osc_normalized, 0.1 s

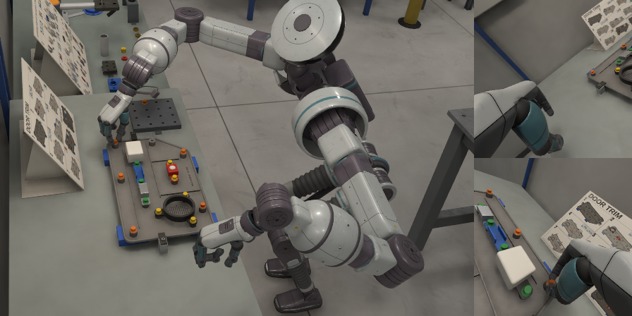R 784 1 71, -1 0 -100, 82 58 -1, 0, tips 21 43 153, 24 72 155, 9 56 79. L 519 665 193, 1 -1 -100, -100 2 -1, 29, tips 22 -24 153, 22 -92 155, 9 -54 92. Base. Camera 717 1616 1348, -17 -75 -64, -98 14 10

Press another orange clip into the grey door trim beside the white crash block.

[0.000, 0.000, -0.003, 0.000, 0.000, 0.000, 1.00, -0.006, -0.056, 0.019, -0.009, 0.060, 0.022, 0.000, 0.000, 0.000, 0.000, 0.000, 0.000, 0.000, 0.000, 0.000, 0.51, 0.000, 0.000, 0.000, 0.000, 0.000, 0.000, 0.000, 0.000, 0.000, 0.000, 0.000, 0.000]
